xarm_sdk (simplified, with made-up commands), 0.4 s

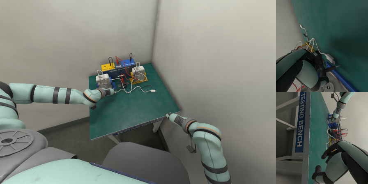R 353 -109 861, 49 -13 -86, 36 93 7, 12, tips 15 22 91, 15 57 92, 5 36 62. L 467 320 840, 65 48 -59, -47 86 19, 0, tips 14 -32 90, 16 -45 93, 6 -37 55. Base. Head 14 49. Camera 120 20 1380, 56 16 -81, 24 -97 -2
right.set_servo_cartesian([353.1, -109.1, 861.2, 175.2, 30.3, 156.4])
right.set_gripper_position(123)
right.move_thumb(14.7, 22.2, 91.0)
right.move_index(14.5, 56.6, 91.8)
right.move_middle(5.5, 36.4, 62.4)
left.set_servo_cartesian([466.8, 320.4, 839.8, 162.2, 51.7, -165.5])
left.set_gripper_position(0)
left.move_thumb(14.0, -31.6, 90.0)
left.move_index(15.5, -45.2, 92.6)
left.move_middle(5.7, -36.7, 54.6)
base.move(0.0, 0.0, 0.0)
head.move(13.7, 48.7)

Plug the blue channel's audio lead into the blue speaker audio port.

right.set_servo_cartesian([353.3, -109.1, 861.1, 175.2, 30.3, 156.4])
right.move_thumb(14.7, 22.0, 91.0)
right.move_index(14.6, 56.3, 91.7)
right.move_middle(4.7, 36.5, 62.6)
left.set_servo_cartesian([460.7, 317.7, 866.8, 163.1, 52.7, -161.5])
left.move_thumb(16.0, -39.5, 86.0)
left.move_index(17.5, -36.7, 86.6)
left.move_middle(5.7, -37.2, 53.1)
base.move(0.0, -0.1, 0.0)
